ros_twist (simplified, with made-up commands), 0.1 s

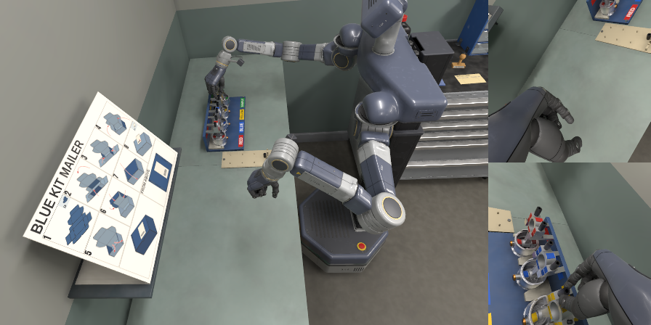R 648 -255 158, 3 2 -100, 70 71 3, 2, tips 15 35 125, 16 59 126, 7 44 74, -10 41 66, -22 40 60. L 419 372 241, -24 11 -96, -88 40 26, 12, tips 15 -27 124, 15 -65 125, 7 -43 74, -10 -40 66, -22 -39 60. Base. Camera 408 928 1074, 9 -64 -77, -100 -3 -9

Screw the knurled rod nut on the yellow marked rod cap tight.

right_twist: {linear: {x: 0.000, y: 0.000, z: 0.000}, angular: {x: 0.00, y: 0.00, z: 0.00}}
right_gripper: {position: 0.007}
right_thumb: {thumb_x: -0.004, thumb_y: -0.014, thumb_z: 0.001}
right_index: {index_x: -0.012, index_y: 0.024, index_z: 0.001}
right_middle: {middle_x: 0.000, middle_y: 0.000, middle_z: 0.000}
right_ring: {ring_x: 0.000, ring_y: 0.000, ring_z: 0.000}
right_little: {little_x: 0.000, little_y: 0.000, little_z: 0.000}
left_twist: {linear: {x: 0.000, y: 0.000, z: 0.000}, angular: {x: 0.00, y: 0.00, z: 0.00}}
left_gripper: {position: 0.012}
left_thumb: {thumb_x: 0.000, thumb_y: 0.000, thumb_z: 0.000}
left_index: {index_x: 0.000, index_y: 0.000, index_z: 0.000}
left_middle: {middle_x: 0.000, middle_y: 0.000, middle_z: 0.000}
left_ring: {ring_x: 0.000, ring_y: 0.000, ring_z: 0.000}
left_little: {little_x: 0.000, little_y: 0.000, little_z: 0.000}
cmd_vel: {linear: {x: 0.000, y: 0.000}, angular: {z: 0.00}}
